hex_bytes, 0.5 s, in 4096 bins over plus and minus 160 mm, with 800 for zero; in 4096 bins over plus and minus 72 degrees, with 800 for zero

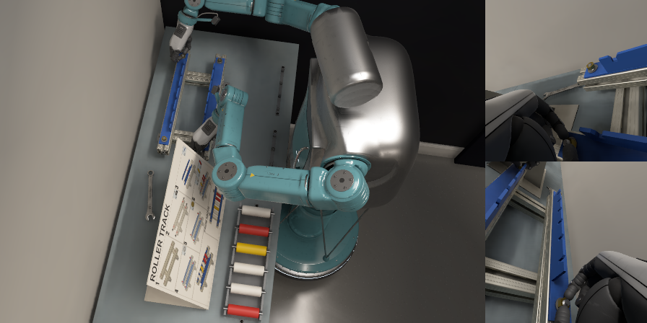R -148 1507 1095, 0 100 0, -59 0 -80, 3, tips 17 34 106, 18 60 108, 6 43 74. L -59 1505 747, 0 100 0, 75 0 66, 3, tips 18 -34 106, 18 -59 107, 7 -44 70. Base. Camera 2365, 4 91 42, 100 -4 0

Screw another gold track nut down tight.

8017F484D800800800FFF81A86A7B68217847B08017FD7DA8018037FB7FF80279AECA7FC8268008007D47FF8017FF81A800800800
